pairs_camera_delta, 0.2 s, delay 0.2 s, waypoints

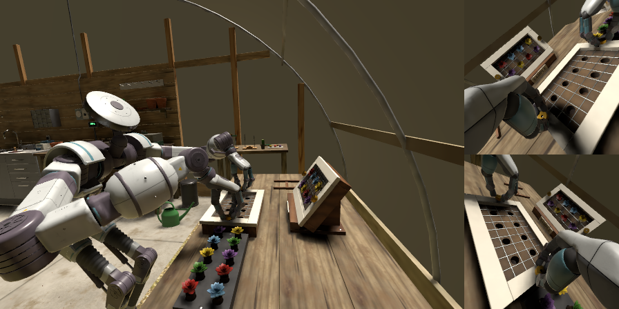R -17 221 806, 5 98 18, 93 -11 36, 15, tips 20 41 152, 34 77 154, 9 75 153. L 50 158 1117, 7 98 19, -81 -6 58, 16, tips 22 -42 152, 34 -77 154, 9 -78 154. Base. Camera 445, -6 -98 -18

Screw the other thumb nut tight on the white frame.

R: position x=+0 y=-1 z=+3 rotation rx=+2.3 ry=+38.4 rz=+6.3 grip=-14 thumb thumb_x=+3 thumb_y=+8 thumb_z=-1 index index_x=-1 index_y=-5 index_z=-1 middle middle_x=+0 middle_y=-1 middle_z=+0 | L: position x=+0 y=-1 z=+0 rotation rx=+1.6 ry=+38.5 rz=+7.0 grip=-14 thumb thumb_x=-1 thumb_y=-6 thumb_z=-2 index index_x=-1 index_y=+4 index_z=-2 middle middle_x=+0 middle_y=+5 middle_z=-2 | base forward=+0 left=+0 turn_left=+0.0
